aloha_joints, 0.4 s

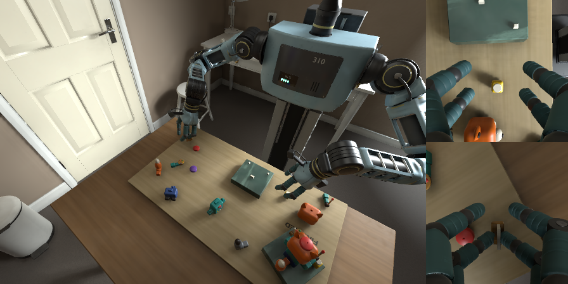R joints -11 62 -3 133 -136 93 -23, 381 -337 68, 25 -14 -96, -50 -87 0, 25, tips 19 -21 131, 19 21 131, -19 9 127, -19 -9 127. L joints 27 48 -40 125 -109 88 -128, 369 115 85, -3 -39 -92, -100 7 0, 56, tips 19 36 131, 19 -36 131, -19 -36 131, -19 36 131. Torso joints 673. Base. Camera 814 119 650, -58 -41 -71, -58 81 1
[0.474, 0.840, -0.691, 2.179, -1.896, 1.539, -2.235, 0.50, 0.019, 0.036, 0.131, 0.019, -0.036, 0.131, -0.019, -0.036, 0.131, -0.019, 0.036, 0.131, -0.186, 1.075, -0.054, 2.328, -2.375, 1.615, -0.394, 0.22, 0.019, -0.021, 0.131, 0.019, 0.021, 0.131, -0.019, 0.009, 0.127, -0.019, -0.009, 0.127, 0.673, 0.000, 0.000, 0.000]

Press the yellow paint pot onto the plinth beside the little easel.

[0.472, 0.842, -0.690, 2.180, -1.897, 1.537, -2.236, 0.51, 0.019, 0.036, 0.131, 0.019, -0.036, 0.131, -0.019, -0.036, 0.131, -0.019, 0.036, 0.131, 0.334, 0.849, -0.578, 2.387, -2.466, 2.035, 0.196, 0.23, 0.019, -0.021, 0.131, 0.019, 0.021, 0.131, -0.019, -0.005, 0.120, -0.019, 0.005, 0.120, 0.674, 0.000, 0.000, 0.000]
